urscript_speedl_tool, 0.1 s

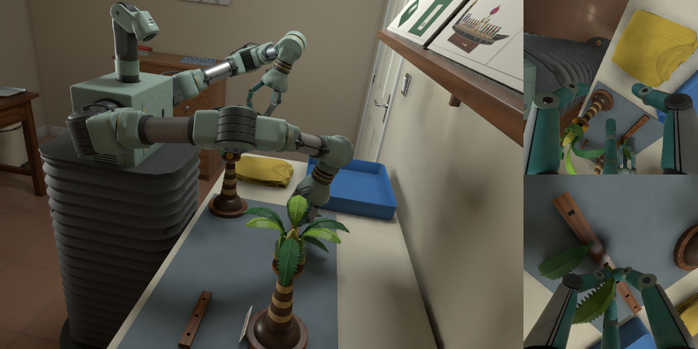R 160 564 897, -27 96 8, -32 -17 93, 2, tips 0 -9 146, 8 5 146, -8 4 146. L 36 359 1261, -33 94 -3, 63 25 73, 70, tips 0 43 146, 37 -21 147, -37 -21 146. Base. Camera 648, 4 43 90, 100 -10 0

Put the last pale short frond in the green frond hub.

speedl(in_tool([0.033, 0.078, -0.104, 0.06, 0.01, -0.44]), a=5) # right
rq_move(255) # right
set_thumb([0.000, 0.000, 0.000]) # right
set_index([0.000, 0.000, 0.000]) # right
set_middle([0.000, 0.000, 0.000]) # right
speedl(in_tool([0.000, 0.000, 0.000, 0.00, 0.00, 0.00]), a=5) # left
rq_move(129) # left
set_thumb([0.000, 0.000, 0.000]) # left
set_index([0.000, 0.000, 0.000]) # left
set_middle([0.000, 0.000, 0.000]) # left
set_base([0.000, 0.000, 0.00])
